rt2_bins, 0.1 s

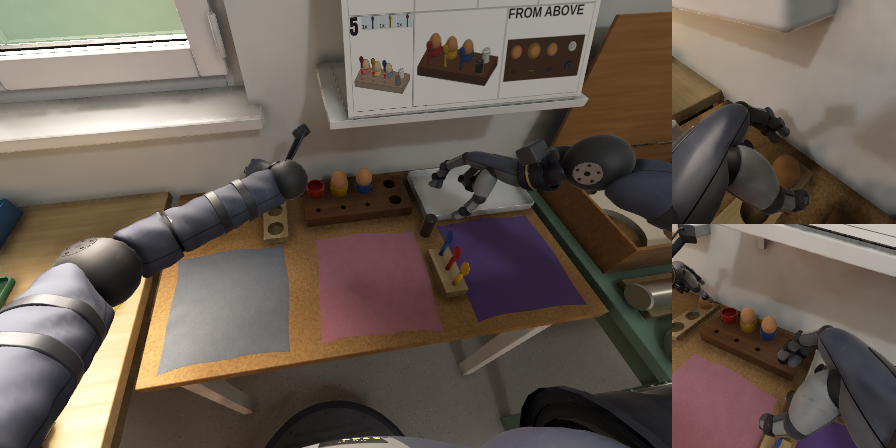R 470 -291 193, 2 48 -88, 99 8 7, 66, tips 15 6 124, 24 87 125, 6 87 125, -10 40 66, -21 39 60. L 701 44 86, 52 -22 -82, -51 -85 -10, 65, tips 15 -6 125, 23 -87 126, 6 -87 125, -10 -40 66, -22 -39 60. Base. Head -10 52. Camera 124 -13 609, 61 -11 -79, -17 -98 0

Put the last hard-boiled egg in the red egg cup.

0 128 128 128 128 128 128 82 128 128 128 128 128 128 128 128 128 128 128 128 128 128 128 130 130 127 128 128 128 81 128 128 128 128 128 128 128 128 128 128 128 128 128 128 128 128 128 128 128 128
